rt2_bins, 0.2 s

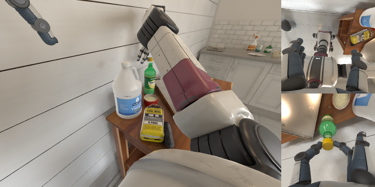R 531 -688 262, 14 -4 -99, 28 96 0, 25, tips 0 -23 145, 23 84 143, 0 20 146, -23 79 145. L 384 -67 444, 0 0 -100, 0 -100 0, 126, tips 0 76 145, 23 -74 147, 0 -74 147, -23 -74 147. Camera 133 -70 464, 52 -66 -54, -79 -61 0

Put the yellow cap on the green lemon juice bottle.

0 128 128 125 128 128 128 234 128 128 128 128 128 128 128 128 128 128 128 128 128 128 128 128 128 128 0 128 128 128 128 128 128 128 128 128 128 128 128
